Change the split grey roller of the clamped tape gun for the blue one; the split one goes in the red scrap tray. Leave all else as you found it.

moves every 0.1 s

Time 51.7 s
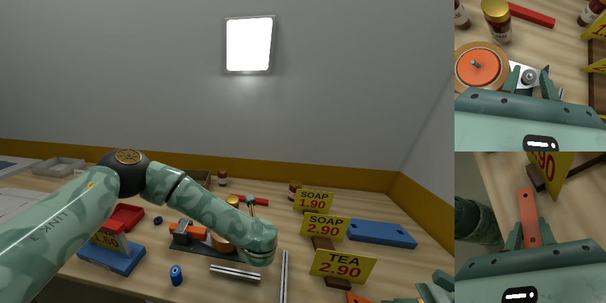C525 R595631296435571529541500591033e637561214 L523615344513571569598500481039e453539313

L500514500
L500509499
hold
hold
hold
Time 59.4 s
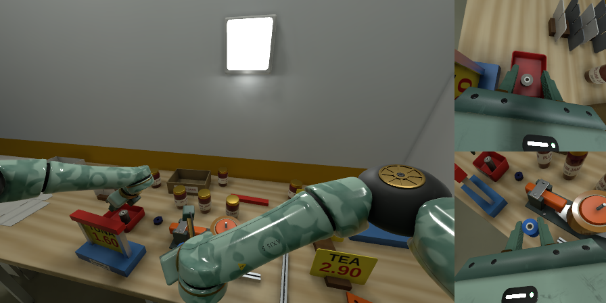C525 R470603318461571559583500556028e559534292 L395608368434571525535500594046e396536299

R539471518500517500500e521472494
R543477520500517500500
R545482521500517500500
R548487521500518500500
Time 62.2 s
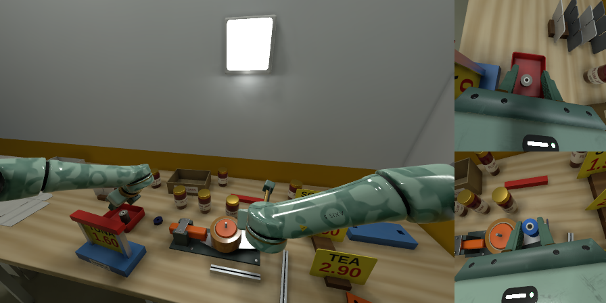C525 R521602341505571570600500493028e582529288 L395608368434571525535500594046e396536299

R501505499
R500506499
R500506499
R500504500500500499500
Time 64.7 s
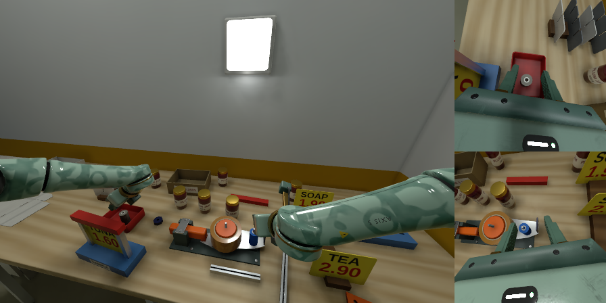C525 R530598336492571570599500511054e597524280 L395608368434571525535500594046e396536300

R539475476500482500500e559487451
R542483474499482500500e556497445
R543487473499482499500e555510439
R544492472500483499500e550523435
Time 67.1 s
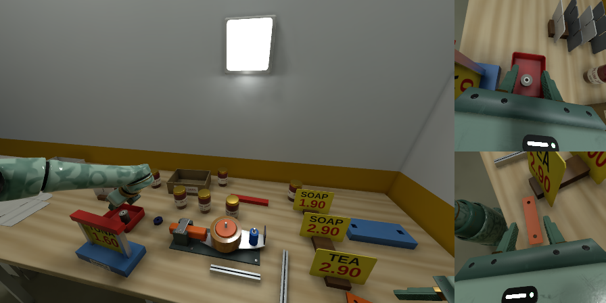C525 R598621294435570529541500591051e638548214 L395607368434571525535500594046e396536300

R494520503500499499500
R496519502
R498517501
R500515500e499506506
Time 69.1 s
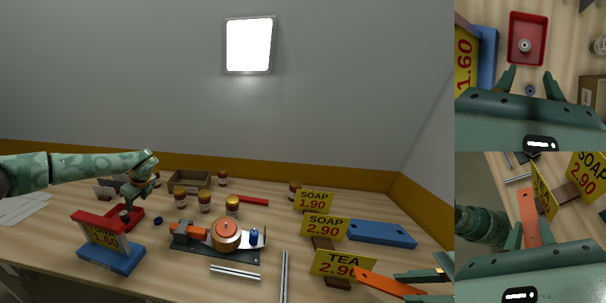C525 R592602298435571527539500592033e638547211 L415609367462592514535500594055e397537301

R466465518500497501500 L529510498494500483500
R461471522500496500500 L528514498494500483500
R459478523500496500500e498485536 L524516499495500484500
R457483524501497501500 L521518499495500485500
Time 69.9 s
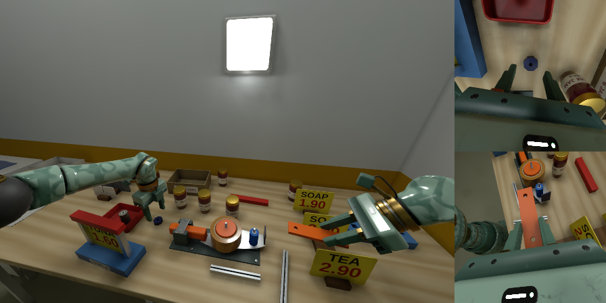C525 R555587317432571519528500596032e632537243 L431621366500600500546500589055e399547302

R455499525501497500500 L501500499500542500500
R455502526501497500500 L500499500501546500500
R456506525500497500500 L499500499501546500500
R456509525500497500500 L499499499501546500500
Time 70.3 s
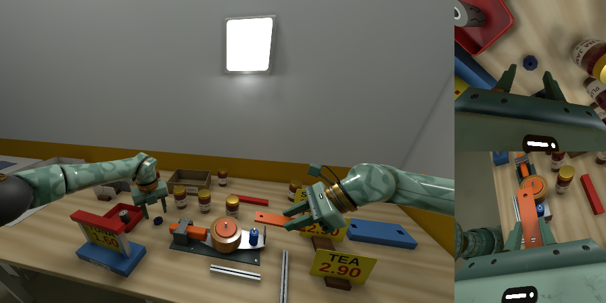C525 R535589328432571515522501597032e621535262 L431621366500600500592500539055e399546303

R456513525501497500500 L500499500501546500500
R458518524501497501500 L500500500501546500500
R463522522501497501500 L500499499500536500500
R469527518501497500500e469516525 L500499499500517500500
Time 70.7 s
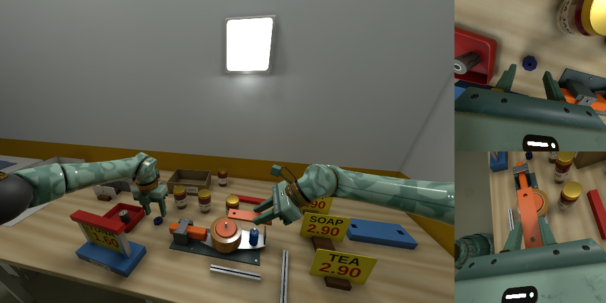C525 R517597338430571512517501599032e606540278 L431621366500600500598500482055e400546303

R478528513 Le501496501
R490526507
R498518502501500500500
L501499499
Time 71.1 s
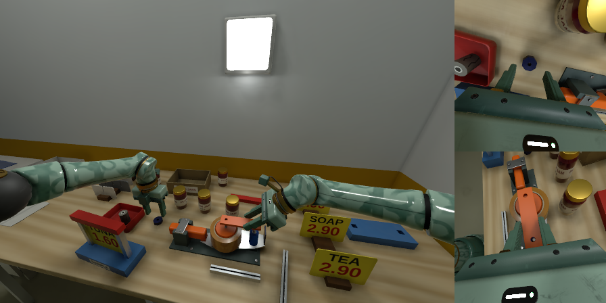C525 R512606340430571512516500599032e599546282 L431621366500600500598500481055e400544303

hold
hold
R500501500 L499508500500498500497
R500502500 L499516500500497500500
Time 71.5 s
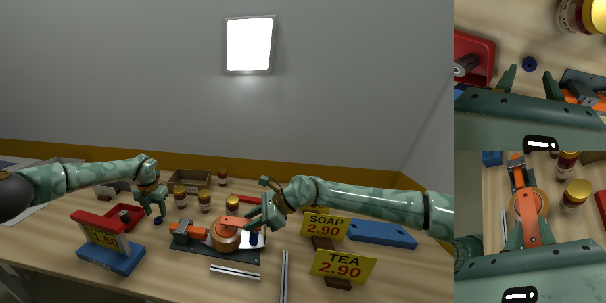C525 R513606340430571512516500599032e599546283 L431623366500600500599500483052e400545303

R499503500 L499519500
R500504500 L499517501500499500500
R500505499 L499515500500499500500
R500506499 L500512500
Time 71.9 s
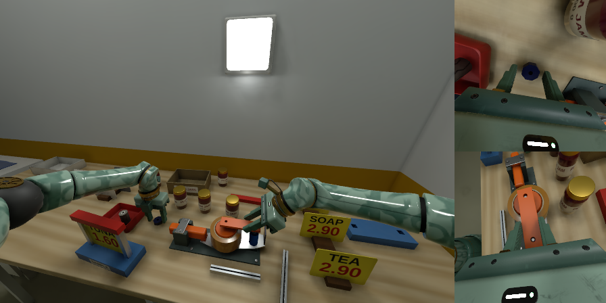C525 R512608340430570512516500599032e599548283 L430631366500600500599500485052e402549304

R500506499 L500507499
R500506499
hold
R500501500
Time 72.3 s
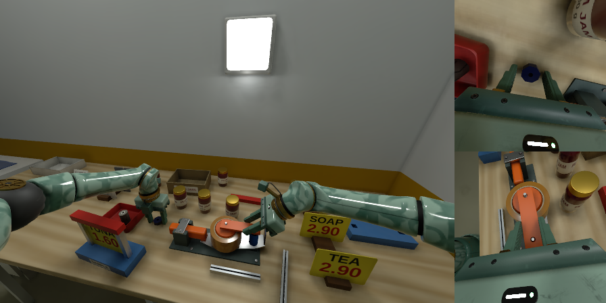C525 R512610340430571512516500599032e599549283 L430632366500600500599500485052e402550304

L500500500
hold
hold
R500501500
R500504500
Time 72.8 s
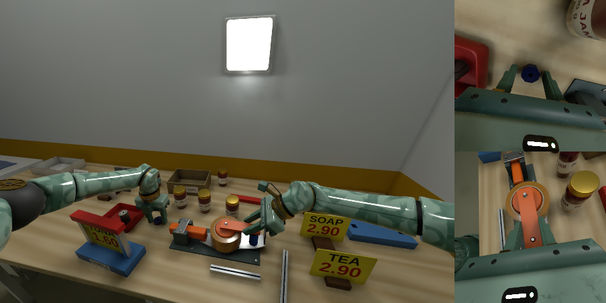C525 R512611340430571512516500599032e599549283 L430632366500600500599500485052e402551304

R500506500
R501505500
hold
hold
hold
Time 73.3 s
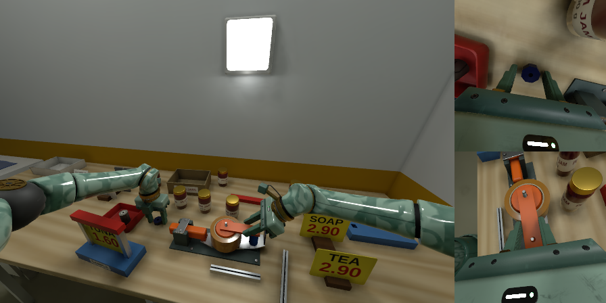C525 R512613340430570512516500599032e599551283 L430632366500600500599500485052e402551304

R500501500500500499517 L500499500500500500460
L500499499500500500460
L500500499500500500466
hold
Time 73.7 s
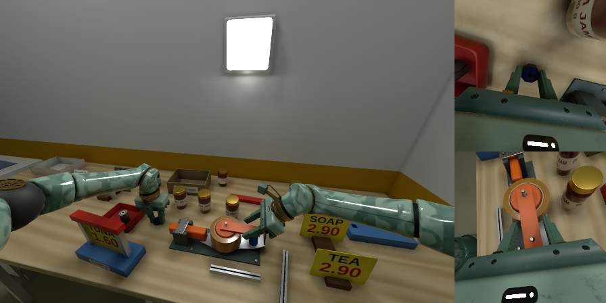C525 R512613340430571512516500599049e598551283 L430632366500600500599500485032e402550304

R500493499 L500493500
R500481499 L501482499
R504470495 L505470498
R509464487 L511462495
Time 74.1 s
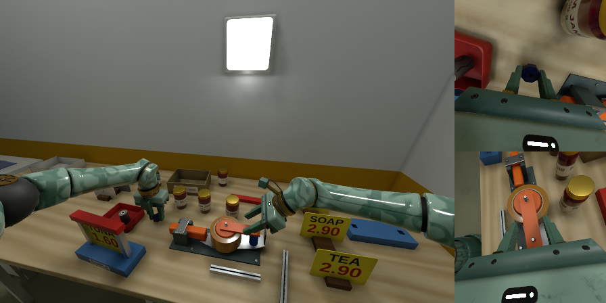C525 R513606340431571512516500599049e600546282 L431625366500600500599500485032e401547303

R516465479500500501500 L519458493
R522470472 L526459491
R527477467 L532462490
R529483463e532486468 L536466489
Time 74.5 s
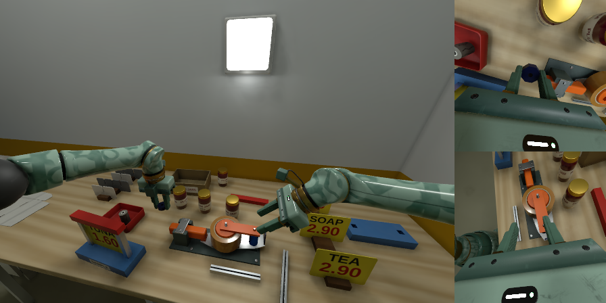C525 R523593329430571512517499599049e612538272 L442608363500600500599500485032e401538303

R530489462e531490465 L540471487
R531494461e530496462 L543476486
R532498461499499500500e528500460 L545481486
R530503463 L546487485
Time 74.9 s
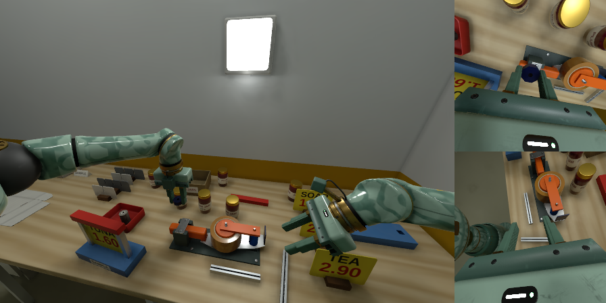C525 R536590313430571512516499599049e626535256 L460597357500600500599500485032e408532306

R526507468 L548491485
R520510475 L548496485
R512509485 L548500486
R504504493 L547505486500500500500
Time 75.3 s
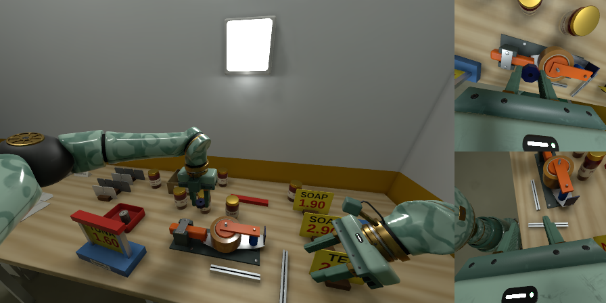C525 R545593303430570512516499599049e632538244 L481596351500600500599500485032e421531311

L544511486
L539516488
R500500500 L527519491
L514520495
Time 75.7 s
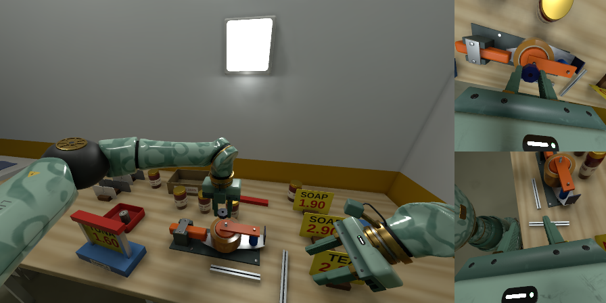C525 R545594302430571511516500599049e632539243 L498602346500600500599500485032e433535314

L504516498
L500507499
hold
L500499500
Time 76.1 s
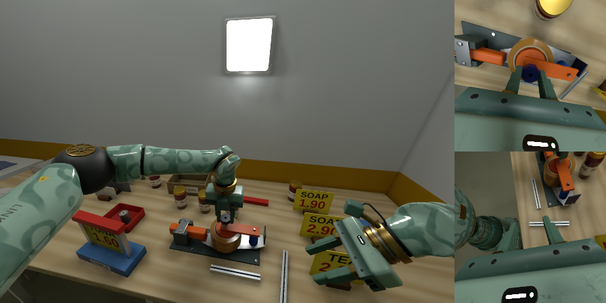C525 R545594302430571511516500599049e632539244 L499607345500600500599500485032e434537314

hold
L500500500
L501501500
L501502500
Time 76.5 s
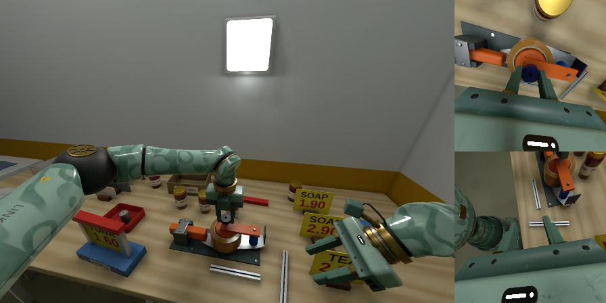C525 R545594302430571511516500599049e632539244 L500607346500600500599500485032e435538314

L500503500
L499504500
L499505500
L500506500
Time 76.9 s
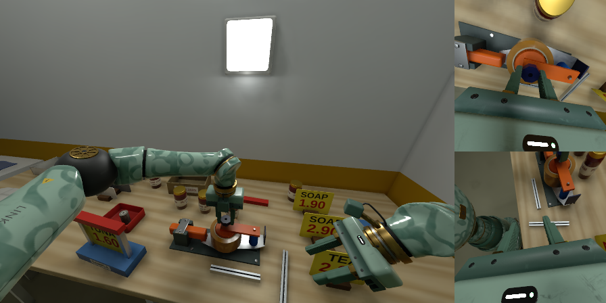C525 R545594302430571511516500599049e632539244 L499609346500600500599500485032e435539314

L500507500
L500508500
hold
hold
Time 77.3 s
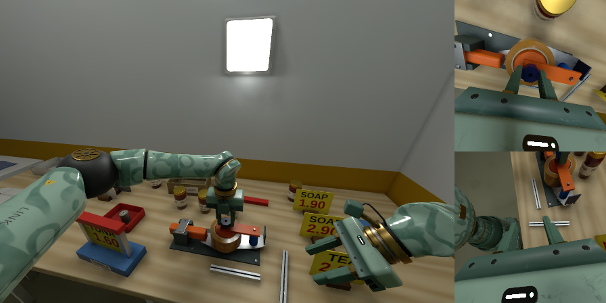C525 R545594302430571511516500599049e632539244 L500611346500600500599500485032e435540314

L500501500500521500500
L500501500500541500500
L500501500501548500500
L500501500501549500500
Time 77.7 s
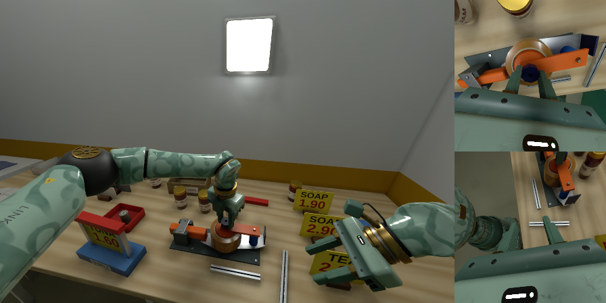C525 R545594302430571511516500599049e632539244 L499611346500600500576500434032e436538314

L500501500501550500500
L500501500501550500500
L500501500501550499500
L501502500501550499500
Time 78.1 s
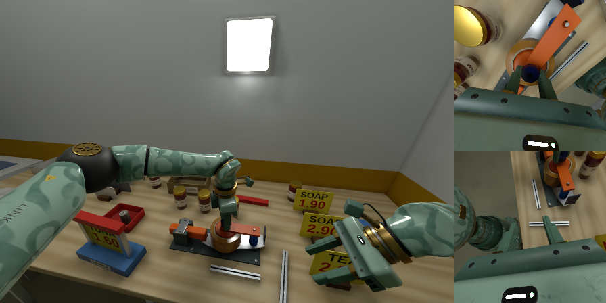C525 R545594302430571511516500599049e632539244 L499611346499600499511499401032e436537314

L501502500501549499500
L501502500501549499500
L501502499501549499500
L501502499501550498500
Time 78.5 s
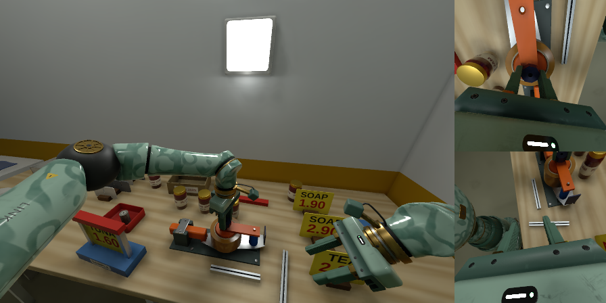C525 R545594302430571511516500599049e632539244 L499611346499600499442499419032e438535314

L501502499501550498500
L501502499501549498500
L501502499501550498500
L500502499501546498500
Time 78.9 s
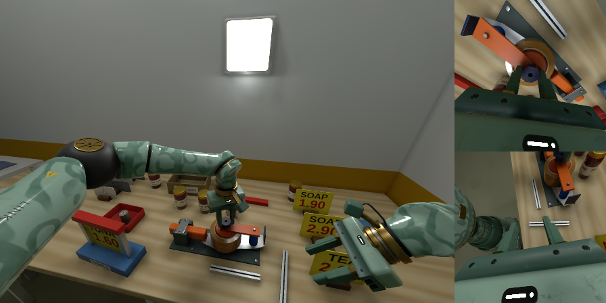C525 R545594302430571511516500599049e632539244 L499611346499600500402499479032e438534314

L500502499501530498500
hold
hold
hold
L500502499500501498518
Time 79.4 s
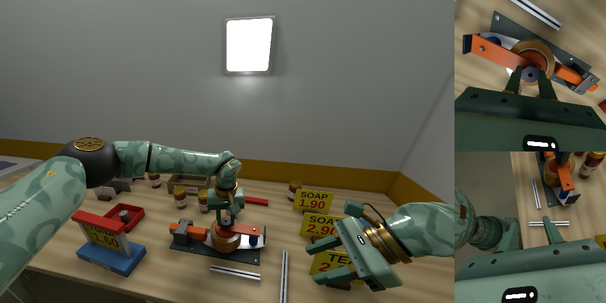C525 R545594302430571511516500599049e632539244 L499611346499600500400499495032e438534314

hold
L500502499501500499500
hold
L501499499500488499500
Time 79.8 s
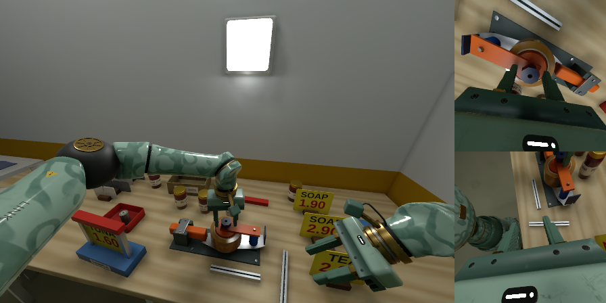C525 R545594302430571511516500599049e632539243 L499611346499600500400499496050e438534314

L500498499500466499500
L499498500499450500500
L500498500499445500500
L500498499500445500500
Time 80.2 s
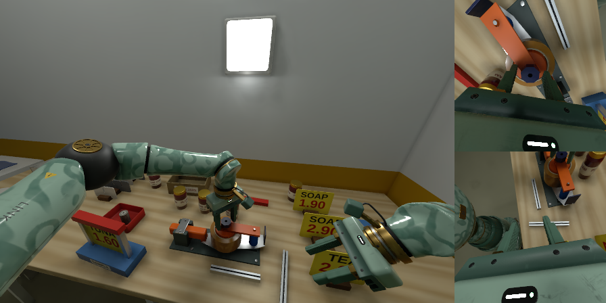C525 R545594302430571511516500599049e632539243 L499611346500600500423500437050e437535314

L500498499500444500500
L500498500499445500500
L500498500499446500500
L500499499500445500500
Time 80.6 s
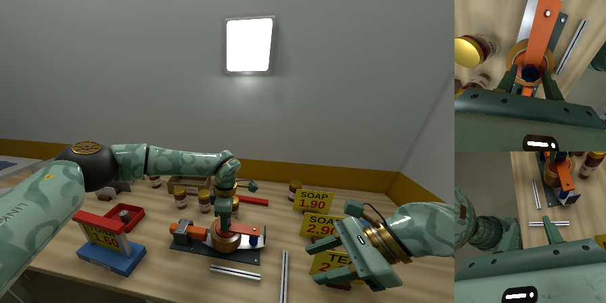C525 R545594302430571511516500599049e632539243 L499610346500600500496500400050e436536314

L500499499500446500500
L500499500499445500500
L500499500499444500500
L500499500499444501500
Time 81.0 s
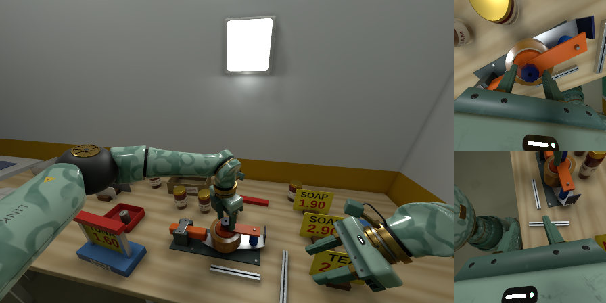C525 R545594302430571511516500599049e632539243 L500610346500600500571500429050e436538314

L499499499500445501500
L499500499500445500500
L500500500500445500500
L500499500499445500500
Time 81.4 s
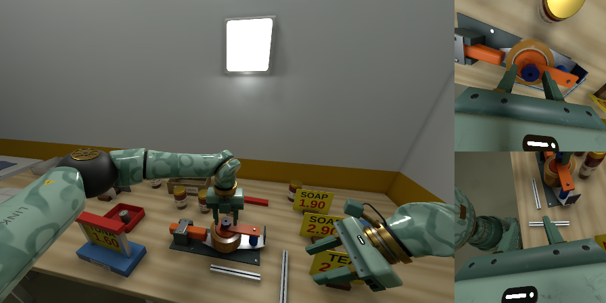C525 R545594302430571511516500599049e632539244 L499610346500600500600500505050e435540314

L500499499499445500500
L500500499499445500500
L500500500500446500500
L500500500500445500500
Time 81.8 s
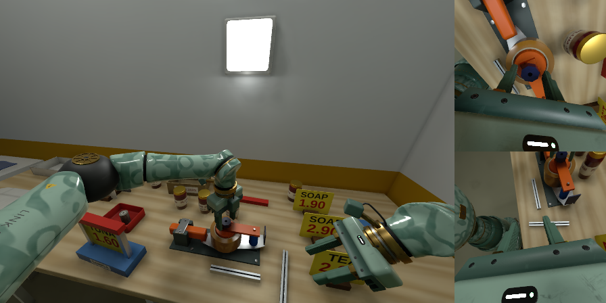C525 R545594302430571511516500599049e632539243 L500610346500600500564500577050e434543314

L500500499499445500500
L499500499499454500500
L499501500500468500500
L500502500500482500500
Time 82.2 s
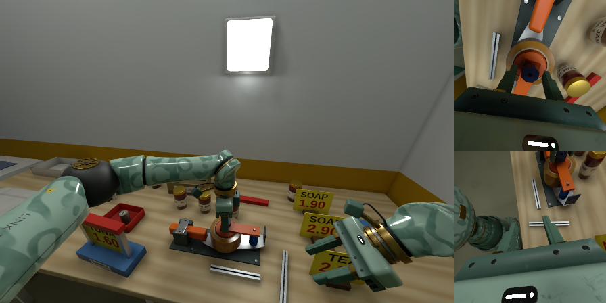C525 R545594302430571511516500599049e632539244 L499610346500600500502500600050e434545314

hold
L500500499500499500500
hold
L500499500500500500460
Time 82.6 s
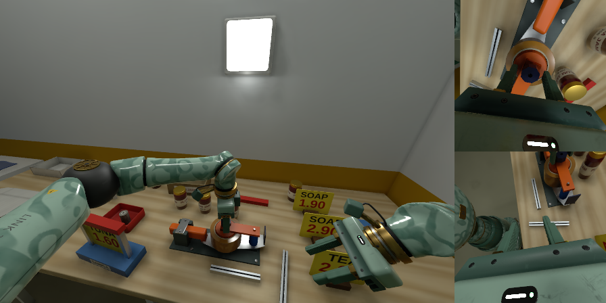C525 R545594302430571511516500599049e632539244 L500611346500600500496500600050e434546314

L500499500500500500460
L500499499500500500460
L500500500500500500490
L500500500500512500490
